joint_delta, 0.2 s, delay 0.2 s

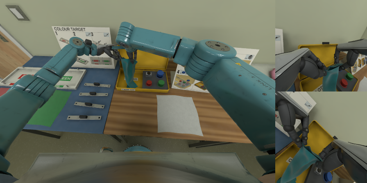R joints 93 -2 -87 63 45 -84 76, 620 27 203, 4 -5 -100, 98 -17 5, 0, tips 15 35 124, 21 49 125, 4 52 125. L joints 69 27 -48 53 110 -59 -1, 638 110 209, -26 -78 -57, -94 35 -4, 0, tips 13 -36 125, 21 -47 124, 5 -48 124. Torso joints 311. Base. Head 0 55. Camera 139 0 555, 57 0 -82, 0 -100 0

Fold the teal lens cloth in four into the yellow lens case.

R453504480418440675432499t500507498i499495498m500499500 L469473492484429650505500t503491497i499504498m500501500 B500500500 E500500
